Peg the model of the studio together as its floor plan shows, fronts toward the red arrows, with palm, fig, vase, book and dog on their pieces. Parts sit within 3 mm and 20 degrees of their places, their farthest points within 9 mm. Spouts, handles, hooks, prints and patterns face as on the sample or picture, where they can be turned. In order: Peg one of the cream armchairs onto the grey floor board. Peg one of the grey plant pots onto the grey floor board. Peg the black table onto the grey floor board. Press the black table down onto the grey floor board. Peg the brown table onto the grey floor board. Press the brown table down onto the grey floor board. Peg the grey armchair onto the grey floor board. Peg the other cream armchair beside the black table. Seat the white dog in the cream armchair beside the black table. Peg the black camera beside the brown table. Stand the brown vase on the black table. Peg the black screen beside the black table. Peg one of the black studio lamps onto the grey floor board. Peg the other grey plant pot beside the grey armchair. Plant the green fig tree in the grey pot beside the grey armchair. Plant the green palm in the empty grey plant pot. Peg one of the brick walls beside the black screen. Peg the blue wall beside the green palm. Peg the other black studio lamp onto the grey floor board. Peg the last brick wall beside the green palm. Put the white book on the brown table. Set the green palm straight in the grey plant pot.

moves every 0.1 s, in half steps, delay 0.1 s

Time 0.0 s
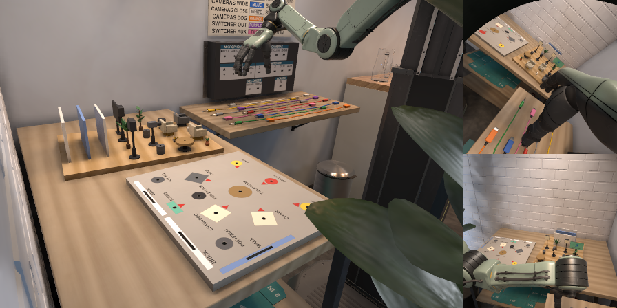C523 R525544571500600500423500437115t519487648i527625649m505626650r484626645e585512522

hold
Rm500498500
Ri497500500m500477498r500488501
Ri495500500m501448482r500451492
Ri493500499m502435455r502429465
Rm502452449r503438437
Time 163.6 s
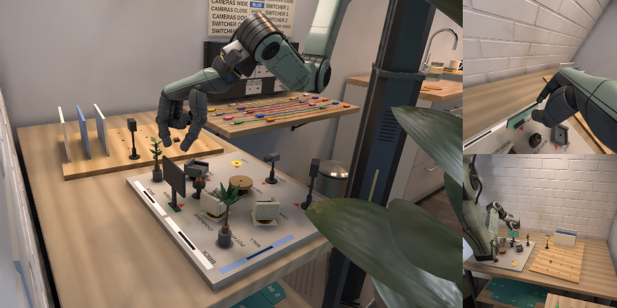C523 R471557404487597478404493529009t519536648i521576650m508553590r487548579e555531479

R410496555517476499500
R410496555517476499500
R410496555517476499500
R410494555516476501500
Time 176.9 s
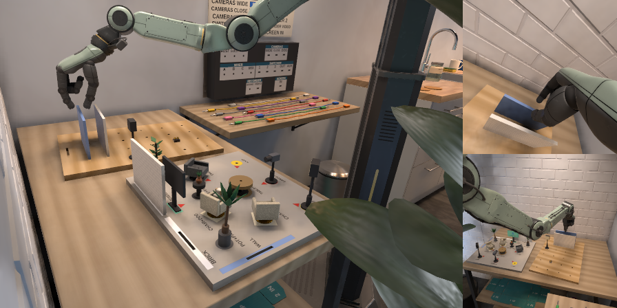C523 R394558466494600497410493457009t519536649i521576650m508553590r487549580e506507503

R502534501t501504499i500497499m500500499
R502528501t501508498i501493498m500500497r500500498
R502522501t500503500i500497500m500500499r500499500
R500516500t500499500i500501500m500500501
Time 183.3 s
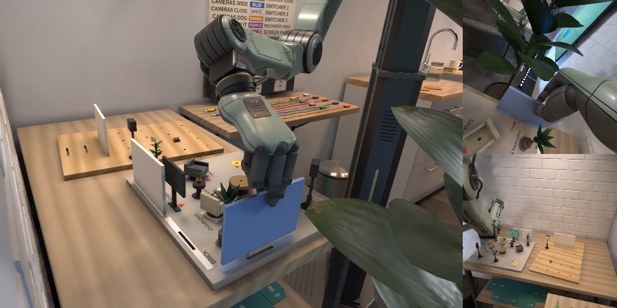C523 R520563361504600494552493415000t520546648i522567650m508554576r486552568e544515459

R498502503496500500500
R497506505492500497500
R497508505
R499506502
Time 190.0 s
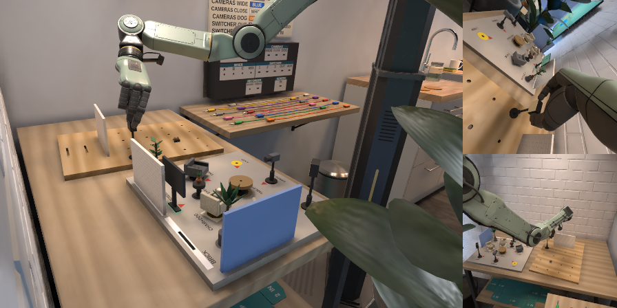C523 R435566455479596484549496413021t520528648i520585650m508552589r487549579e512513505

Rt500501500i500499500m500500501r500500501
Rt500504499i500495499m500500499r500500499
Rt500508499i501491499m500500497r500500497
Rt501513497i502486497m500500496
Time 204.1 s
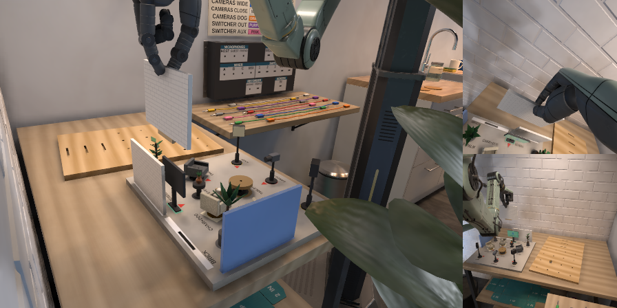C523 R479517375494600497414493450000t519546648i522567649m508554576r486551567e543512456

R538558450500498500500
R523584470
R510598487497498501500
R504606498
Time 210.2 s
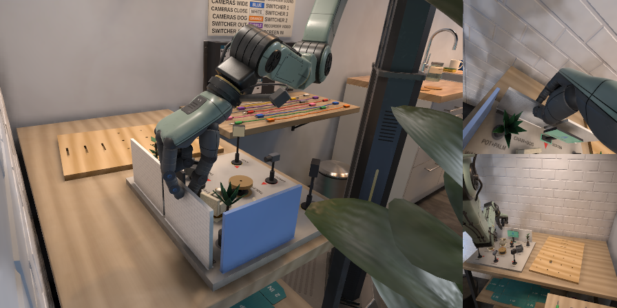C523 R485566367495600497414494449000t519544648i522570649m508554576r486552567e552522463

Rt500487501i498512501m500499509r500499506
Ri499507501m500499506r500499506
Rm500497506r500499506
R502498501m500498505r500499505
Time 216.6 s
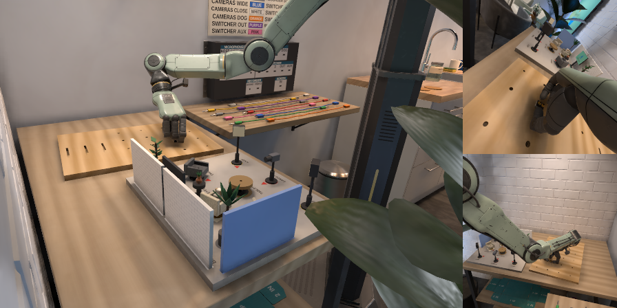C523 R458594491501600497548497412010t522536629i523577631m508553590r486548579e522523518

Rt500496500i500498500m500500499r500500501
Rt500501501m500500501r500500501
Rt500503501i500496501
Ri500495500m500500501
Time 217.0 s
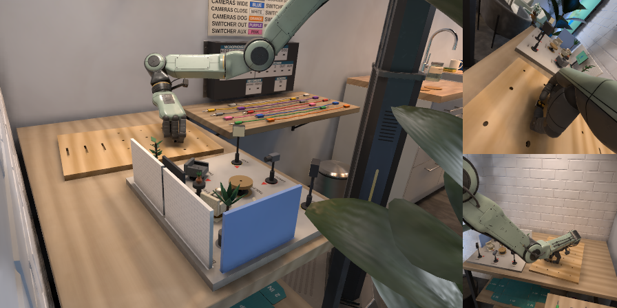C523 R458594491501600497548497412010t522534629i524575631m508552589r486548580e522523518

Rt500504500
Rt500503500i501495500
Rt500503500i500495500
Rt500503500i500498500
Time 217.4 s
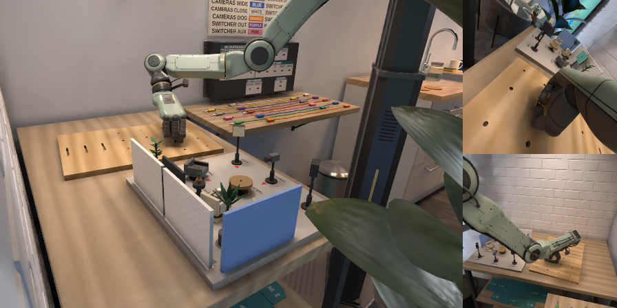C523 R458594491501600497548497412004t522539629i524570631m508552590r486548580e522523518

Rt500500499i500501500
Rt501502498i501496498m500500499r500500499
Rt501505497i502493496m500500496r500500496
R500498500t501508496i502490495
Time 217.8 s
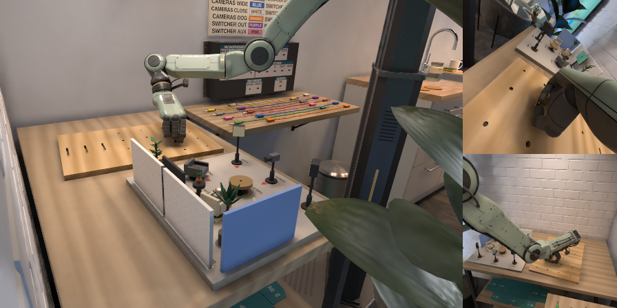C523 R458594491501600497548497412002t523540628i525570631m508553588r486548579e522524518

R504486498t500507497m500500496r500500496
R509476489t500508497m500500496r500500497
R521478470m500500496r500500497
R533486450500498500500t501509497m500500496r500500497
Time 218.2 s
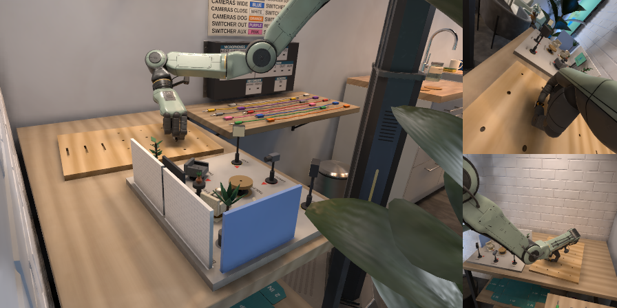C523 R460590488501600497548497412002t522539628i525569630m508553583r487548574e526526517

R547490432m500500496r500501497
R554488420500496500500
R557488415t501509496m500500497r500501497
R557488415498496499500m500501497r500501497
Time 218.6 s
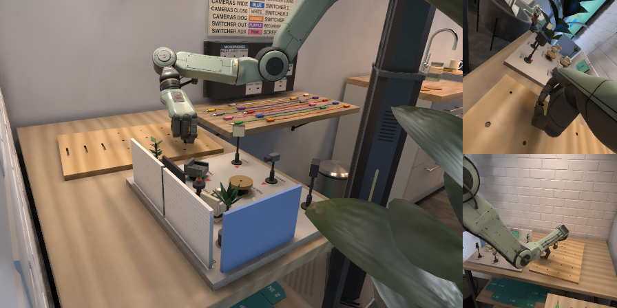C523 R471587471501600498550498413002t522539629i525569630m508553579r486549571e536531511

R556490417
R556490417498496499500
R557488415m500501499r500502499
R557488415498496499500
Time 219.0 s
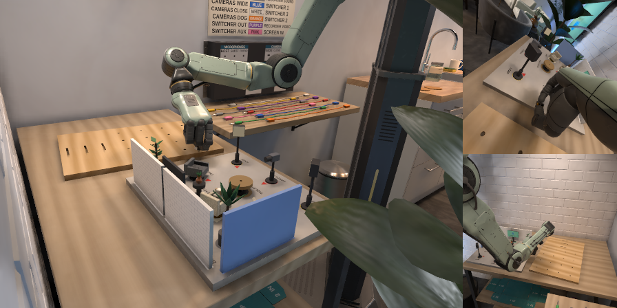C523 R484585453501600498552498415003t522539629i525569630m508554576r486550568e544534505

R558488418498496499500
R558488418498496499500
R556488417498496499500
R556488417
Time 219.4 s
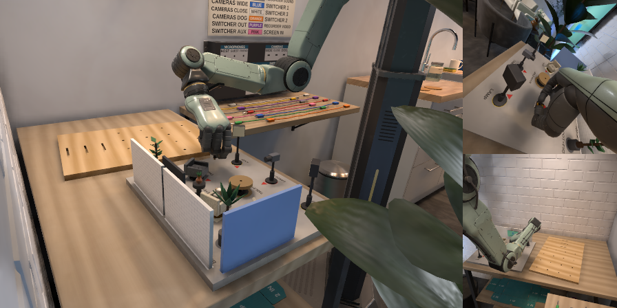C523 R497582435501600498555498417003t522539629i525569630m508554576r486552568e549536500

R556488417498498499500
R554488420
R544492436498498499500
R532498452
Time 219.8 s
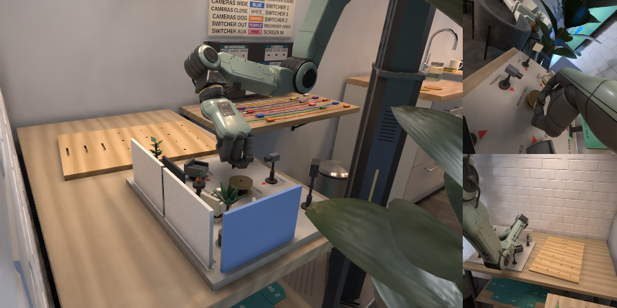C523 R508580418502600498556498417003t522539629i525569630m508554576r486552568e552535494

R518510471
R506520490
R501518498
R499508502
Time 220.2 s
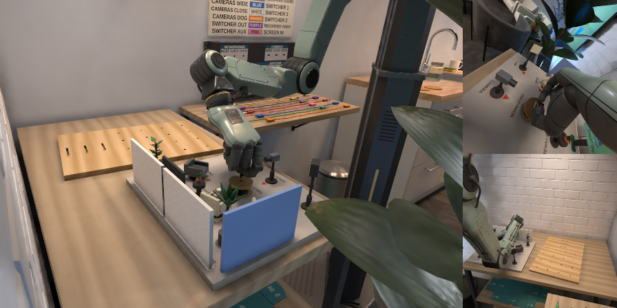C523 R511583414502600498556497417003t522539629i525569630m508554576r486552568e553535493

R499502502
hold
hold
R500500500503500499500
R501502498507500500500
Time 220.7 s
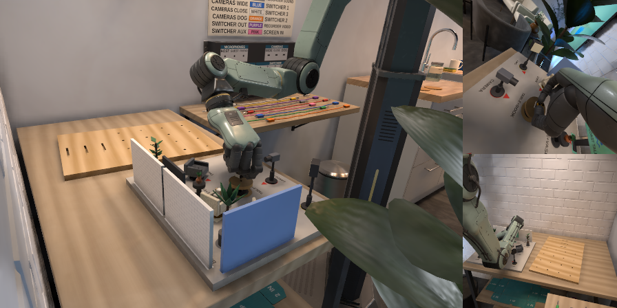C523 R511583414502600499556498417003t522539629i525569630m508554576r486552568e553535493

R499504497510502499500
R499504497509502496500
R500504500509502496500
R500506500510502499500
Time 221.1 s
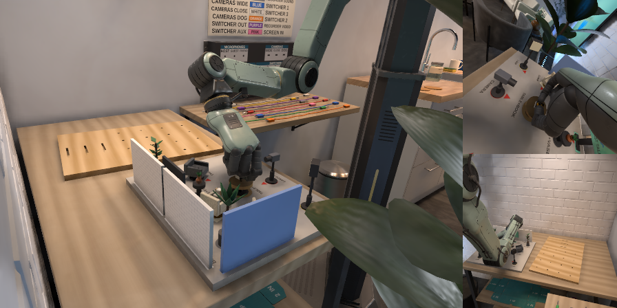C523 R511584414504600506555503417003t522539629i525569630m508554576r486552568e551534490

R501504498510502499500
R500504500510502499500
R500504500511502497500
R500504500511502497500
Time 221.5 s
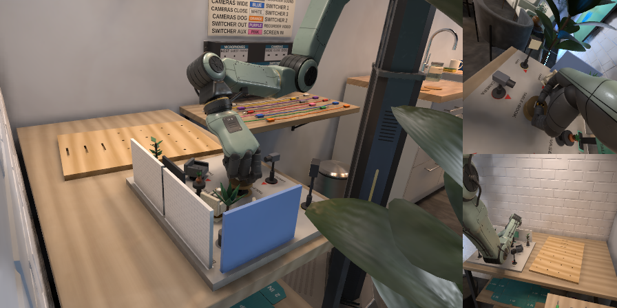C523 R511585414505599514554509416003t522539629i525569630m508554576r486552568e549532488

R499506502508502498500t502509495i501492497
R501508503
R502508504
R501508506
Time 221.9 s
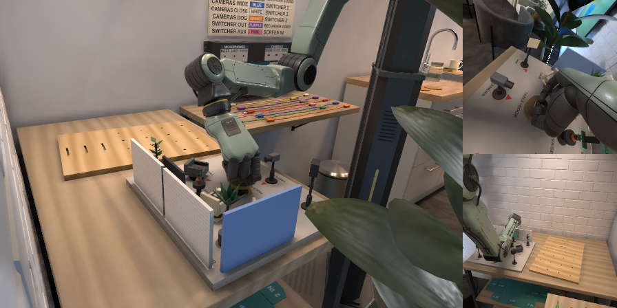C523 R511586414506598517553511416003t523540628i525569631m508554576r486552568e549532486

R501508503
R501508503
R501510503
hold
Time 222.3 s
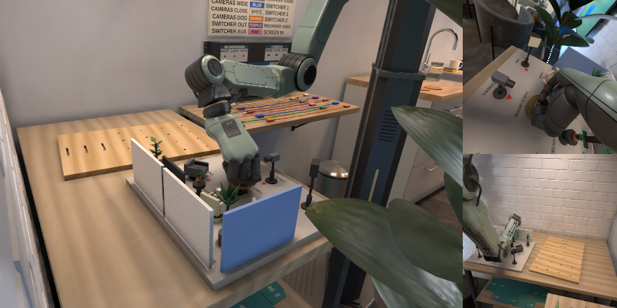C523 R511586414506598517553511416003t523539628i525569631m508554576r486552568e549532486

hold
R501510503
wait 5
Rt500508497i501491495
hold
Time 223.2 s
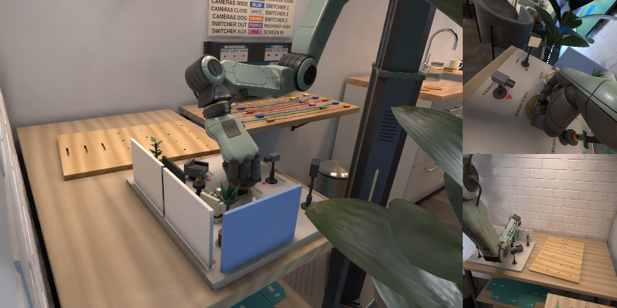C523 R511587414506598517553511416004t523539628i525569631m508554576r486552568e549532486

hold
hold
R500508504t500506498i501493497
R500504504t500502499i500498499
R501502503t500499500i500501500
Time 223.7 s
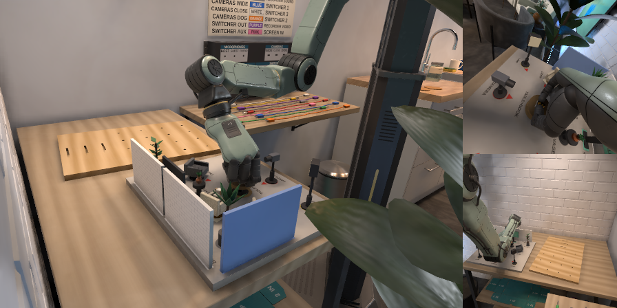C523 R511587414506598517553511416004t523539628i524570631m508554576r486552568e549532487

R499500502
Rt500498500i500501500
R500494500t500499500
R499478497t500497500i500502500
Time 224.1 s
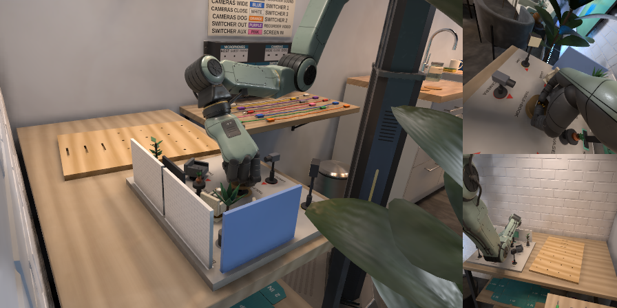C523 R511586415506598517553511416006t523538627i524571631m508554576r486552568e549532487

R499458494499502502500
R494440499497508501500t500494501i499507500m500499504r500498504
R490430508496514500500t500492502i499510500m500500507r500497507
R481426523492522497500t499490502i498512500m500500507r500497508
